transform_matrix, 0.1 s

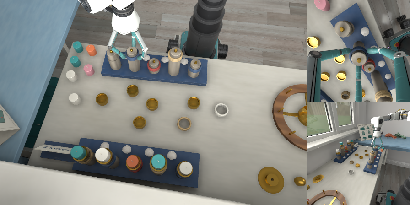R 359 -289 117, 0 0 -100, -52 86 0, 49, tips 0 -31 199, 26 16 199, -27 15 199. Base. Camera 812 -128 779, -38 -8 -92, -14 99 -3
matrix: -0.857 -0.516 0.001 0.359 -0.516 0.857 0.000 -0.289 -0.001 -0.001 -1.000 0.117; gripper: 0.049; thumb: 0.000 -0.031 0.199; index: 0.026 0.016 0.199; middle: -0.027 0.015 0.199
base: 0.000 0.000 0.000

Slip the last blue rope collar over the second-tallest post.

matrix: -0.857 -0.515 0.001 0.360 -0.515 0.857 0.001 -0.290 -0.001 0.001 -1.000 0.118; gripper: 0.051; thumb: 0.000 -0.033 0.199; index: 0.028 0.017 0.199; middle: -0.028 0.016 0.199
